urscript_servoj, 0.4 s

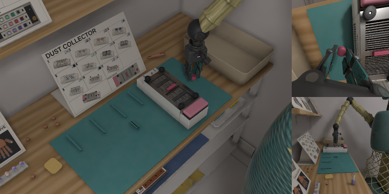R joints 139 27 13 119 -57 -35 73, 635 -270 107, -1 0 -100, 50 87 -1, 24. Torso joints 643. Base. Camera 82 604 1124, 45 -47 -76, -73 -69 0
servoj([2.4256, 0.4677, 0.2290, 2.0794, -0.9879, -0.6191, 1.2819])
rq_move(200)
set_torso([0.643])
set_base([0.000, 0.000, 0.0000])

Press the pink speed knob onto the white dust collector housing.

servoj([2.3194, 0.4624, 0.4129, 1.8660, -0.9340, -0.7891, 0.9995])
rq_move(255)
set_base([0.000, 0.000, 0.0005])
